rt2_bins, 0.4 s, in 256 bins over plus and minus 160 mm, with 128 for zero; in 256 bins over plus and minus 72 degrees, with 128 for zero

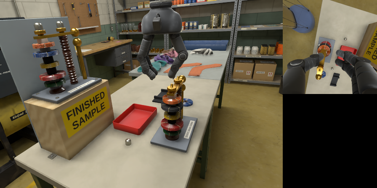R 550 -487 1145, 1 0 -100, 98 -22 1, 35, tips 0 -30 177, 15 28 178, -15 28 178. Base. Camera 560 31 1306, 11 -91 -41, -99 -8 -8

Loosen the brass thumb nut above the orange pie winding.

0 108 125 120 128 127 119 196 128 128 128 128 128 128 128 128 128 128 128 128
